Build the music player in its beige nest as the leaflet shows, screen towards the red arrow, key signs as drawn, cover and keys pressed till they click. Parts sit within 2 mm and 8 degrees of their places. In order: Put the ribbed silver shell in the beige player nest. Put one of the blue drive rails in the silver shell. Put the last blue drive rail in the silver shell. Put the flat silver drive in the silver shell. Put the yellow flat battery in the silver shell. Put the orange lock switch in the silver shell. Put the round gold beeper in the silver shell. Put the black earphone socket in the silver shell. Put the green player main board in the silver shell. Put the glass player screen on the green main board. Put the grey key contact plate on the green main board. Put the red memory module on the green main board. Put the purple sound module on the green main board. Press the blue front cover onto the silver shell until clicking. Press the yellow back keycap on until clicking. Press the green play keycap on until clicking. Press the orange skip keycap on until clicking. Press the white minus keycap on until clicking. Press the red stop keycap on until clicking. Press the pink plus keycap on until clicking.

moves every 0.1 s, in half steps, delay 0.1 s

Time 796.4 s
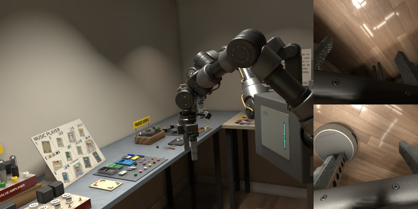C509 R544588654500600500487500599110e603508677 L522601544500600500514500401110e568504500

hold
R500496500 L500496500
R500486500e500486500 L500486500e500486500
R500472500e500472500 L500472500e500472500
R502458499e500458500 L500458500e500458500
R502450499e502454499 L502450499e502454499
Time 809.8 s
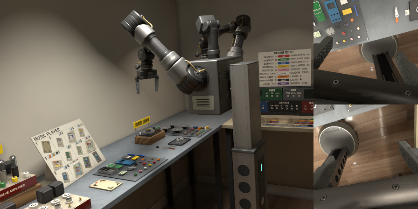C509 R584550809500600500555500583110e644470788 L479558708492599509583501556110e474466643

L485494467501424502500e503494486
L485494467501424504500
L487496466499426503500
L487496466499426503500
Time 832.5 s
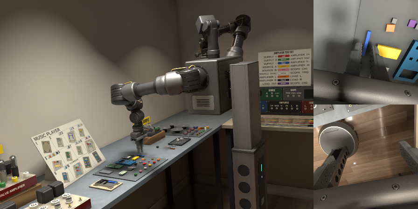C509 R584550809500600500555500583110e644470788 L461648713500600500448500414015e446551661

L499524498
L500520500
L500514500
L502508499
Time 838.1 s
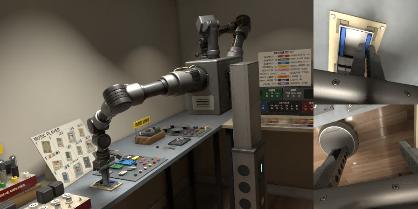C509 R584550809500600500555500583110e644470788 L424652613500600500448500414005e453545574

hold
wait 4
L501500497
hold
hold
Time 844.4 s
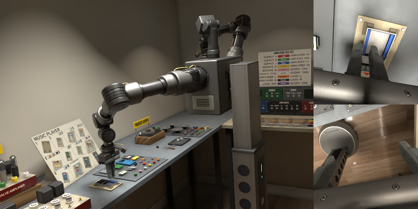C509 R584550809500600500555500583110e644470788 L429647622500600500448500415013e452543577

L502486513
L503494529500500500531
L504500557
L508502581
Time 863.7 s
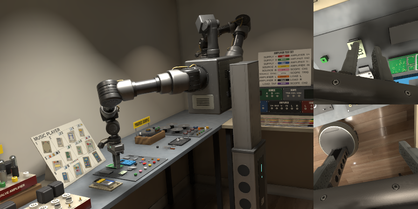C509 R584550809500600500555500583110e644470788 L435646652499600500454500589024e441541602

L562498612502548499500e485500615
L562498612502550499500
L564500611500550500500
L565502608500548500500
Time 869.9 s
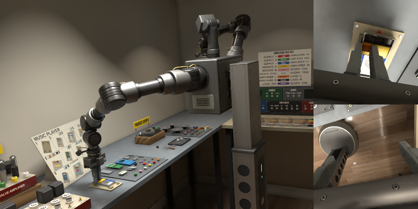C509 R584549809500600500555500583110e644470788 L412650621500600501552499586015e447543587

L500500500
hold
L500500500498502501500
L501504502
L501508502500502500500
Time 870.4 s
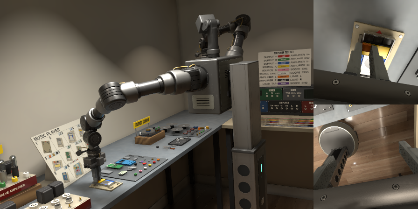C509 R584549809500600500555500583110e644470788 L412650621500600500552500585015e447543587

L502508499
L500508500
hold
L500508500
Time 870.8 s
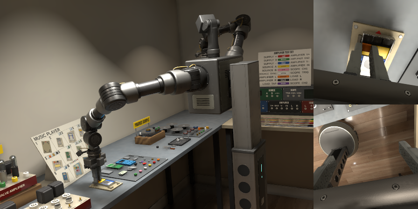C509 R584550809500600500555500583110e644470788 L412651621500600500553500585015e446544587

hold
hold
hold
L500510500
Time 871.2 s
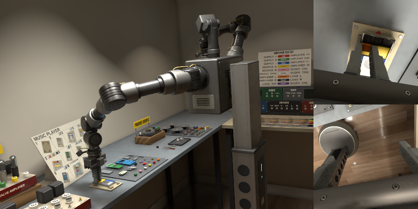C509 R584550809500600500555500583110e644470788 L412651621500600500553500585015e446544587

hold
L500510500
hold
L500508500
L500506500
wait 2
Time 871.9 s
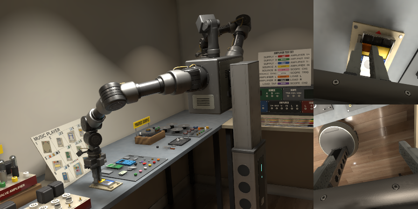C509 R584550809500600500555500583110e644470788 L412651621500600500553500585015e446544587

L500500500
L500496500
L499494498
L500492500
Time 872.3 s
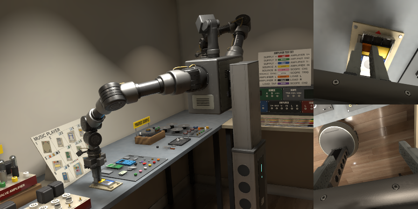C509 R584550809500600500555500583110e644470788 L412651621500600500553500585015e446544587

hold
hold
hold
hold
L499504498
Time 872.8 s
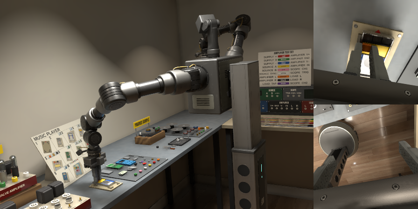C509 R584549809500600500555500583110e644470788 L412650621500600500553500585015e447543587

L499506498
L500508500
L500508500
L500508500
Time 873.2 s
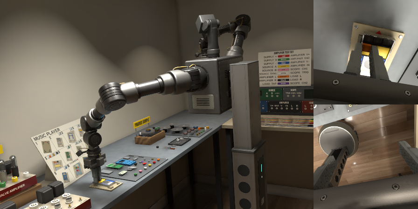C509 R584549809500600500555500583110e644470788 L412651621500600500553500585015e446544587

hold
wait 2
L501508497
L501510497
hold
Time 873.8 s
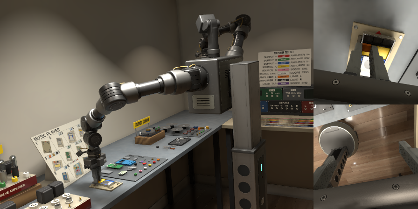C509 R584550809500600500555500583110e644470788 L412651621500600500553500585015e446544587

hold
L500508500
hold
L500506500
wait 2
L499500498
L499496498
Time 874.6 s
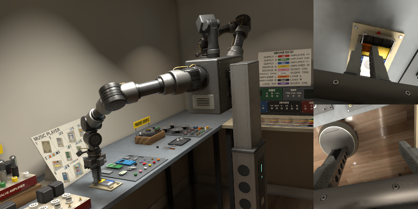C509 R584550809500600500555500583110e644470788 L412651621500600500553500585015e446544587

L499494498
L502492499
hold
hold
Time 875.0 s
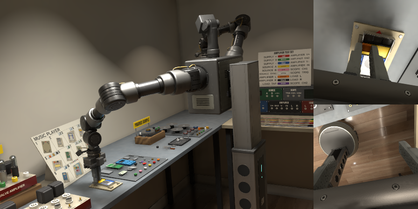C509 R584549809500600500555500583110e644470788 L412650621500600500553500585015e447543587

hold
hold
L498504501
L500506500
L500508500
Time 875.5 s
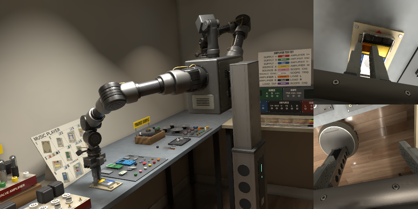C509 R584549809500600500555500583110e644470788 L411650621500600500553500585015e447543587

L500508500
L500508500
hold
hold
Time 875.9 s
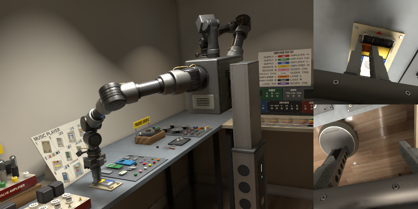C509 R584549809500600500555500583110e644470788 L411651621500600500553500585015e446544587

hold
L500508500
L500510500
hold
hold
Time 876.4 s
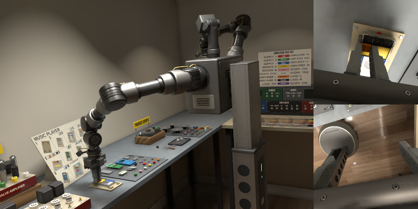C509 R584550809500600500555500583110e644470788 L412651621499600500553500585015e446544587

hold
L500506500
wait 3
L500500500
L500496500
L499494498
L502492499
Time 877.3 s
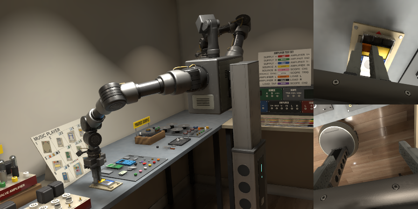C509 R584550809500600500555500583110e644470788 L411651621500600500553500585015e446544587

L502494499
hold
hold
hold
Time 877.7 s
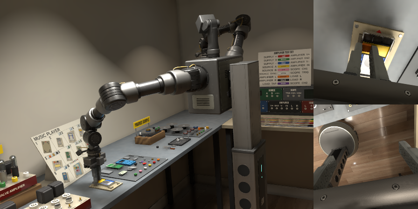C509 R584549809500600500555500583110e644470788 L412650621500600500553500585015e447543587

L496494508
L489490517500498500500
L476490533e484490537
L468494543e477498552
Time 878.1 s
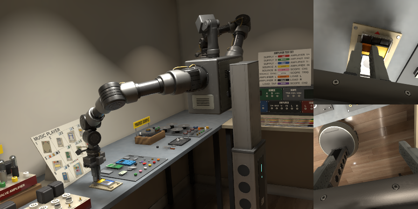C509 R584549809500600500555500583110e644470788 L411649622500600500552500585015e446543588

L469504540e478502553
L477512530e486510540
L487520513e494516523
L496522505
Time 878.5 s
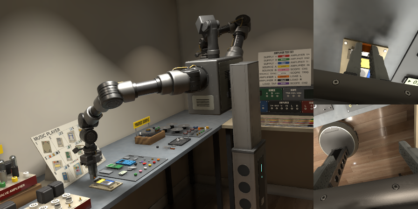C509 R584550809500600500555500583110e644470788 L405650630500600500552500585015e443543597

L503518498
L505510497
L503504498
hold
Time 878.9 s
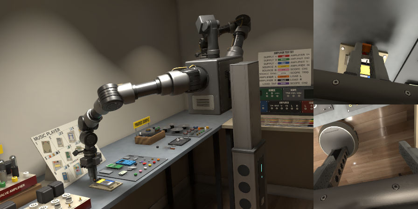C509 R584549809500600500555500583110e644470788 L405653630500600500552500585015e442546599

hold
hold
L503500498
L507500496
L508498494
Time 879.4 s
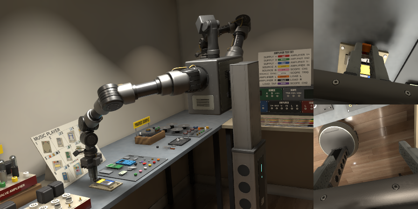C509 R584550809500600500555500583110e644470788 L405653630500600500552500585015e443546598

L509498496
L511500495
L512500492
L510500493
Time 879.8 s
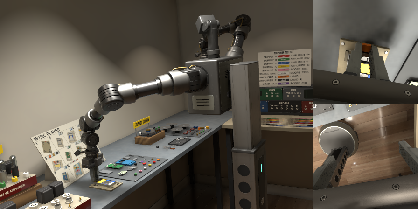C509 R584550809500600500555500583110e644470788 L407653629500600500552500585015e443545596

L508500494
L507500496
L507500496
L505500497
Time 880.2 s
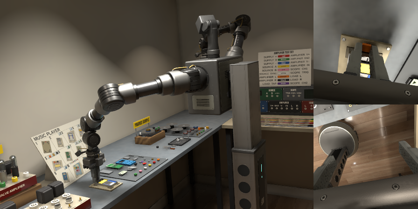C509 R584550809500600500555500583110e644470788 L409653628500600500552500585015e444545594

hold
hold
L498500501
L497498502
L497490502
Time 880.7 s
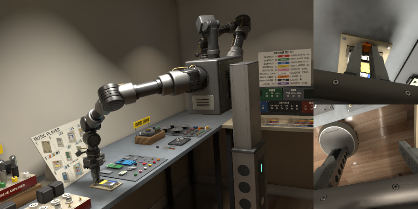C509 R584550809500600500555500583110e644470788 L409653628500600500552500585015e444545594

L497482499
L502480489
L508486480
L513494470
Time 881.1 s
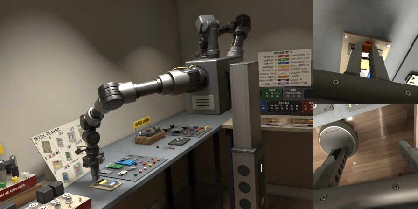C509 R584550809500600500555500583110e644470788 L409650627500600500552500585015e444544593

L515500468
L512502475
L508502487
hold
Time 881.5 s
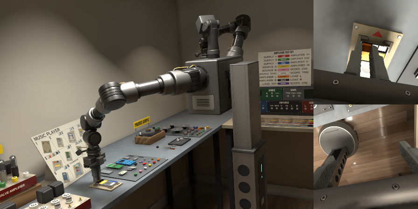C509 R584549809500600500555500583110e644470788 L411650621500600500552500585015e446543587

hold
hold
hold
L500504500
L498508501
